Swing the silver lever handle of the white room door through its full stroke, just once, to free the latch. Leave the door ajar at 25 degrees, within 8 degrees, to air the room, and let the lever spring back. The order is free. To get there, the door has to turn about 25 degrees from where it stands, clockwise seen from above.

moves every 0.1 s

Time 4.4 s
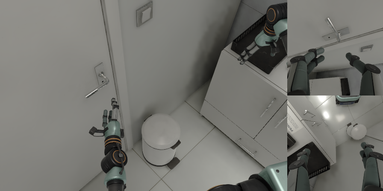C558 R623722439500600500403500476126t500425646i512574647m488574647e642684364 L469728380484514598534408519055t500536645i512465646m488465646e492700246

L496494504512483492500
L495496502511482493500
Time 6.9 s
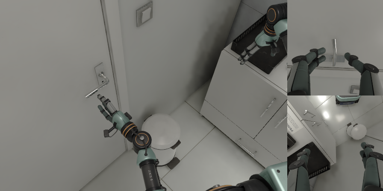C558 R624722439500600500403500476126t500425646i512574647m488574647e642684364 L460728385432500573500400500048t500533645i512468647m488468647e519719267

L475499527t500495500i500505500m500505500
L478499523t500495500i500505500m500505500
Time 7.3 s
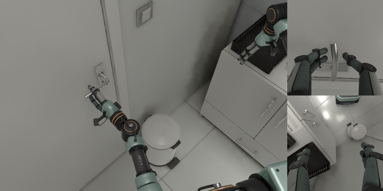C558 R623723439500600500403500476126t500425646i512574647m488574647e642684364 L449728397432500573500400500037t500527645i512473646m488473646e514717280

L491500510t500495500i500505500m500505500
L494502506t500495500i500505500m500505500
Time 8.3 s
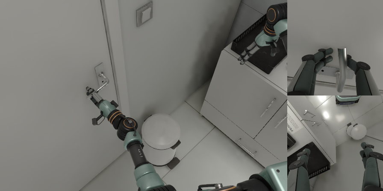C558 R624722439500600500403500476126t500425646i512574647m488574647e642684364 L446735402432500573488401489013t500517646i512487647m488487647e515715288

L507514505513500487500i500505500m500505500
L507513505512501487500i500505500m500505500
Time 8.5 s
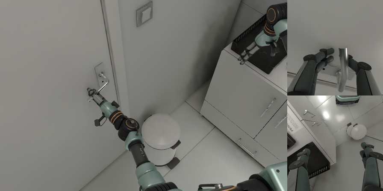C558 R623722439500600500403500476126t500425646i512574647m488574647e642684364 L447738403432500573479404480012t500519646i512490647m488490647e516715290

L508512506512500487500i500505500m500505500
L509511507512500487500t500495498i500502499m500502499
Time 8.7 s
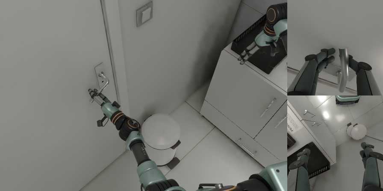C558 R623722439500600500403500476126t500425646i512574647m488574647e642684364 L448742405432500574467411469010t500520646i512493647m488493647e517715293

L510510507512500488500t500487495i500506496m500506496
L510508507511500489500t500478490i500512493m500512493
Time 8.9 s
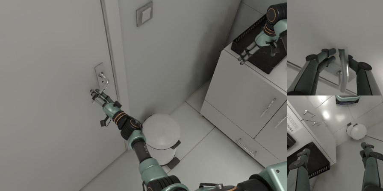C558 R623722439500600500403500476126t500425646i512574647m488574647e642684364 L450744406432499574459417462005t500517645i512495645m488495645e519714295

L509507506508500491500t500474487i500516491m500516491
L509506504505500494500i500512494m500512494
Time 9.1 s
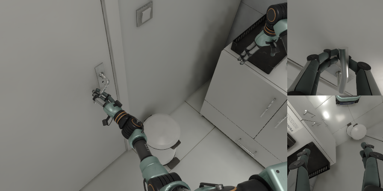C558 R623722438500600500403500476126t500425646i512574647m488574647e642684364 L450744407432499574453423456000t500512642i512503641m488503641e519713297

L509508503502500496500t500482492i500506497m500506497
L510508502t500488496i500499501m500499501
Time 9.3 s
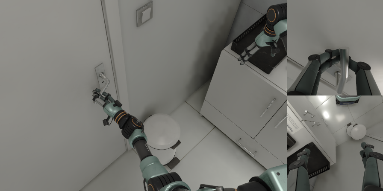C558 R623722438500600500403500476126t500425646i512574647m488574647e642683364 L450744407432499574452426454000t500512642i512505640m488505640e519713298

L512508500499501500500t500494499i500495503m500495503
L515508496499501500500t500500501i500491504m500491504
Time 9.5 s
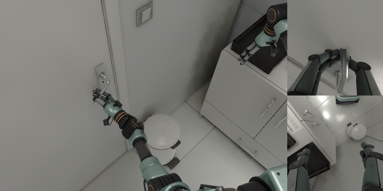C558 R623722438500600500403500476126t500425646i512574647m488574647e642683364 L451744407433499574450426455000t500514643i512503642m488503642e519714297

L520508488499502500500t500500501i500490504m500490504
L525507480499502500500t500487496i500499500m500499500
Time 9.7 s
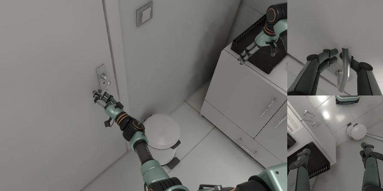C558 R623722439500600500403500476126t500425646i512574647m488574647e642683364 L454745405435500576449426456008t500523646i512497644m488497644e520716292

L528505471499503500500t500473489i500510495m500510495
L531504465499505500500t500466485i500515492m500515492
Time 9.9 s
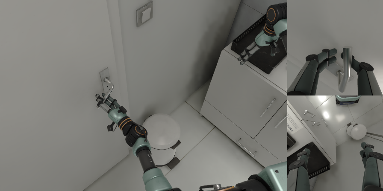C558 R623722439500600500403500476126t500425646i512574647m488574647e642683364 L458745400437501578447426458005t500521646i512499643m488499643e521718284

L533505461499505500500t500469486i500512494m500512494
L534507460498506499500t500476489i500506497m500506497
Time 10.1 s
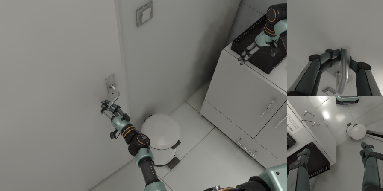C558 R623722438500600500403500476126t500425646i512574647m488574647e642683364 L463745391441501581445426461000t500513643i512506640m488506640e523720272

L533508460498506500500t500483493i500500501m500500501
L530508461499505500500t500489497i500495503m500495503
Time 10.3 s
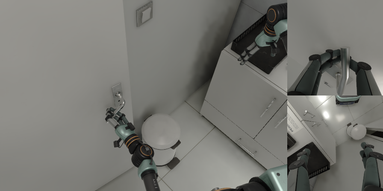C558 R623722438500600500403500476126t500425646i512574647m488574647e642683364 L469745382445503584443426465000t500514643i512506640m488506640e523720261

L529508460499505500500t500495499i500491504m500491504
L528508458499505500500t500499501i500488505m500488505
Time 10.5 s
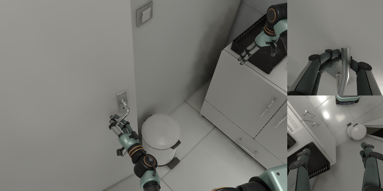C558 R623722438500600500403500476126t500425646i512574647m488574647e642683364 L474745373449504586441426468000t500518645i512503642m488503642e523718250

L525506457499505500500t500487496i500497501m500497501
L523505457499505500500t500473489i500508496m500508496
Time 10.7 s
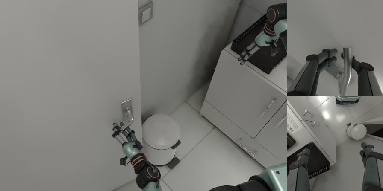C558 R624722439500600500403500476126t500425646i512574647m488574647e642683364 L478746364453505588439426472010t500524646i512497644m488497644e523715240

L520504460500505500500t500466485i500514492m500514492
L517505464499505500500i500511494m500511494
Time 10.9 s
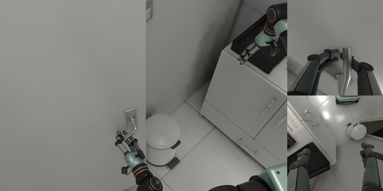C558 R623722439500600500403500476126t500425646i512574647m488574647e642683364 L481746358456506590438426474002t500520645i512502642m488502642e521711232

L515506471499503501500t500474488
L513507478499502501500t500479492i500501500m500501500
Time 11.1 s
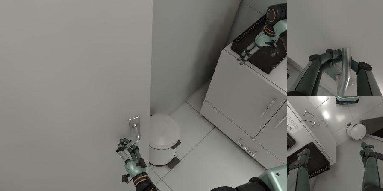C558 R623722438500600500403500476126t500425646i512574647m488574647e642683364 L483745350460507592436426478000t500515643i512507639m488507639e519706226

L511507486t500485495i500497502m500497502
L509507492500500500500t500491498i500492504m500492504
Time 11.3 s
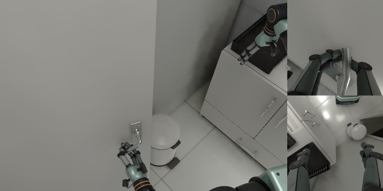C558 R623722438500600500403500476126t500425646i512574647m488574647e642683364 L485745345462507592436426480000t500515643i512506640m488506640e517704223

L507506496t500497501i500488506m500488506
L506506498t500493499i500492504m500492504
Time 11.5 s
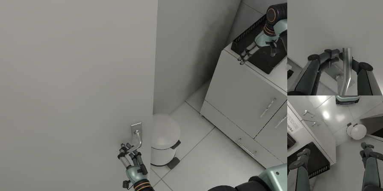C558 R623722438500600500403500476126t500425646i512574647m488574647e642683364 L485746345463507593435426480000t500518644i512503641m488503641e517703222

Lt500480494i500503499m500503499
Lt500468486i500513493m500513493
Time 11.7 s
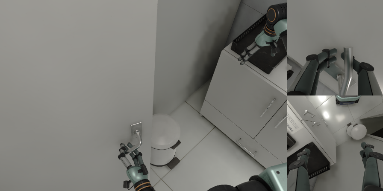C558 R624722439500600500403500476126t500425646i512574647m488574647e642683364 L485746345463507593436426480009t500523646i512497644m488497644e518703222

hold
hold
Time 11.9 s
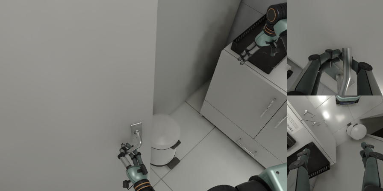C558 R623722439500600500403500476126t500425646i512574647m488574647e642683364 L485745345463507593436426480000t500515643i512506640m488506640e517703222

Lt500476489i500503498m500503498
Lt500482494i500498501m500498501
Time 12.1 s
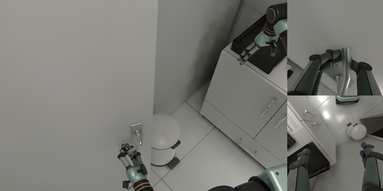C558 R623722438500600500403500476126t500425646i512574647m488574647e642683364 L485745345463507593436426480000t500515643i512507639m488507639e517703222

Lt500488497i500494503m500494503
Lt500494500i500490505m500490505
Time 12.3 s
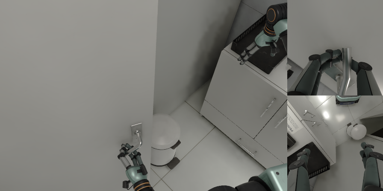C558 R623722438500600500403500476126t500425646i512574647m488574647e642683364 L485745345463507593436426480000t500516644i512505640m488505640e517703222

Lt500498501i500488506m500488506
Lt500486496i500498501m500498501
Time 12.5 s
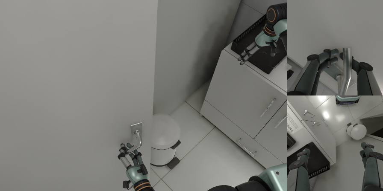C558 R623722439500600500403500476126t500425646i512574647m488574647e642683364 L485746345463507593436426480002t500520645i512501643m488501643e517703222

Lt500473489i500509495m500509495
Lt500467485i500515492m500515492
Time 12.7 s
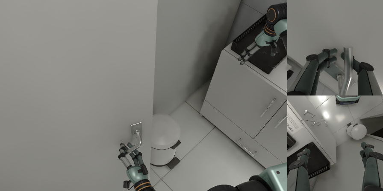C558 R624722439500600500403500476126t500425646i512574647m488574647e642683364 L485746345463507593436426480005t500522646i512499643m488499643e518703222

Lt500469486i500511494m500511494
L506506498t500474488i500505497m500505497
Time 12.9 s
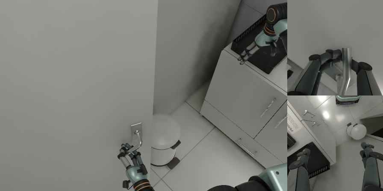C558 R623722438500600500403500476126t500425646i512574647m488574647e642683364 L485745345463507593436426480000t500515643i512507639m488507639e517703222

Lt500479492i500501500m500501500
Lt500485495i500497502m500497502
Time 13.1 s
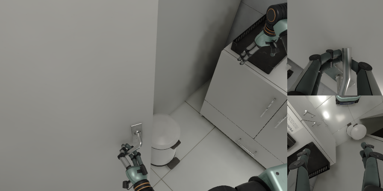C558 R623722438500600500403500476126t500425646i512574647m488574647e642683364 L485745344463507593436426480000t500515643i512507639m488507639e517703222

Lt500491498i500492504m500492504
Lt500496500i500488505m500488505
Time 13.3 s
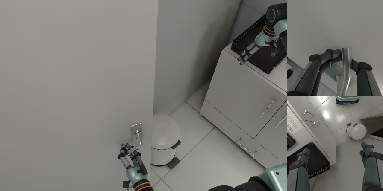C558 R623722438500600500403500476126t500425646i512574647m488574647e642683364 L485746345463507593436426480000t500517644i512505641m488505641e517703222

Lt500493499i500492504m500492504
Lt500481494i500502499m500502499
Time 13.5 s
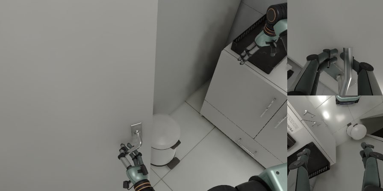C558 R623722439500600500403500476126t500425646i512574647m488574647e642683364 L485746345463507593436426480008t500522645i512498644m488498644e518703222

Lt500469486i500513493m500513493
Lt500468486
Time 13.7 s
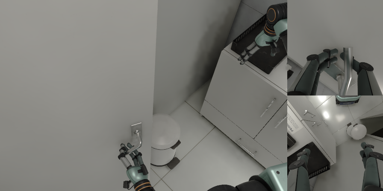C558 R623722439500600500403500476126t500425646i512574647m488574647e642683364 L485746345463507593436426480005t500521645i512499643m488499643e518703222

L505505499500499501500t500472487
Lt500479491i500502499m500502499
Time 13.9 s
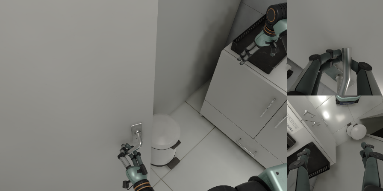C558 R623722438500600500403500476126t500425646i512574647m488574647e642683364 L485745345463507593436426480000t500514642i512507639m488507639e517703222

Lt500485495i500497502m500497502
Lt500491499i500493504m500493504
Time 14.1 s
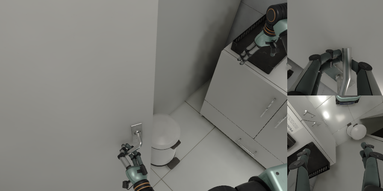C558 R623722438500600500403500476126t500425646i512574647m488574647e642683364 L485745345463507593436426480000t500515643i512506640m488506640e517703222

Lt500497501i500489505m500489505
L506506499t500494500i500492504m500492504
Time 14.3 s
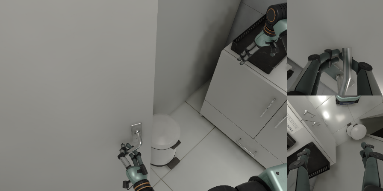C558 R623722438500600500403500476126t500425646i512574647m488574647e642683364 L485746345463507593436426480000t500518644i512503642m488503642e517703222

Lt500481493i500502499m500502499
Lt500468486i500512493m500512493
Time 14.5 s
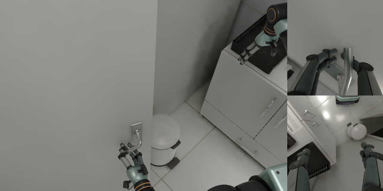C558 R623722439500600500403500476126t500425646i512574647m488574647e642683364 L485746345463507593436426480009t500523646i512497644m488497644e518703222

Li500513493m500513493
hold
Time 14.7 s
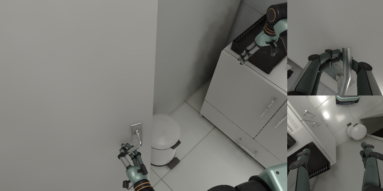C558 R623722438500600500403500476126t500425646i512574647m488574647e642683364 L485745345463507593436426480000t500515643i512506639m488506639e517703222

Lt500479491i500502499m500502499
Lt500485495i500497502m500497502
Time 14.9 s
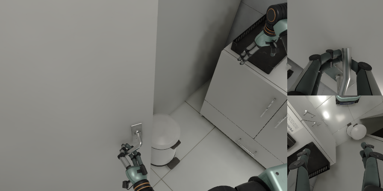C558 R623722438500600500403500476126t500425646i512574647m488574647e642683364 L485745345463507593436426480000t500515643i512507639m488507639e517703222

L505506499499498502500t500488496i500494503m500494503
L501503497498498506500t500500501i500481506m500481506
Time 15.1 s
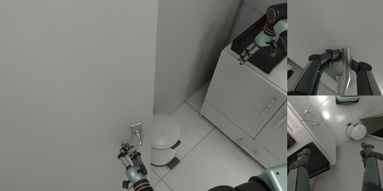C558 R623722438500600500403500476126t500425646i512574647m488574647e642683364 L485745345463507593436426480000t500515643i512506640m488506640e517703222

L497498496497497511500t500520502i500462507m500462507
L493492495496496515500t500527502i500459505m500459505
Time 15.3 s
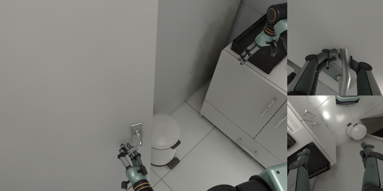C558 R624723439500600500403500476126t500425646i512574647m488574647e642683364 L484746344462508592442420483011t500519645i512491645m488491645e516702221

L490485494496496517500t500530500
R500498498 L489483493495497518500t500523498i500478499m500478499
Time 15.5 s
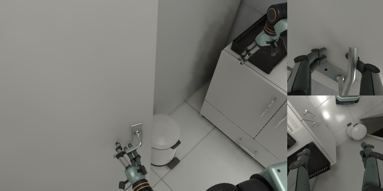C558 R624723439500600500403500476126t500425646i512574647m488574647e642683364 L482743343459506591452414484057t500540646i512466647m488466647e514701221

L489482493494497519500t500516498i500488499m500488499
R500499498 L491481493494497518500t500510499
